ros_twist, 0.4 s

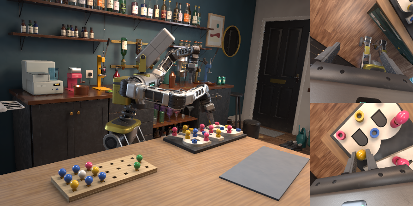R 492 36 73, 32 19 -93, 50 -86 0, 25. L 314 254 284, 0 0 -100, 0 -100 0, 110. Base. Camera 619 -1512 473, -30 93 -20, 95 31 6

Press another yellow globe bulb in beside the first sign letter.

right_twist: {linear: {x: -0.002, y: 0.000, z: -0.066}, angular: {x: 0.00, y: 0.00, z: 0.00}}
right_gripper: {position: 0.016}
left_twist: {linear: {x: 0.000, y: 0.000, z: 0.000}, angular: {x: 0.00, y: 0.00, z: 0.00}}
left_gripper: {position: 0.110}
cmd_vel: {linear: {x: 0.000, y: 0.000}, angular: {z: 0.000}}
